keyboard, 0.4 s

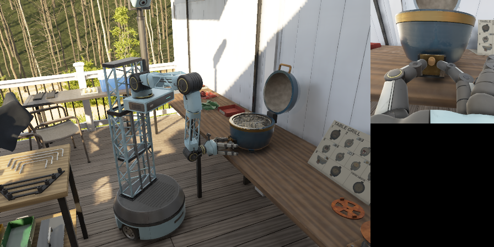R 248 818 1618, 91 -7 41, 41 2 -91, 23, tips 0 -25 175, 30 124 158, 0 21 177, -30 124 158. Base. Camera 894, -2 38 92, 100 5 0

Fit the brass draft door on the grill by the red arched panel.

> a25 r21 s11 k4 q1 j8 z27 thumb 0 -10 0 middle 0 10 0 ring 0 1 -1
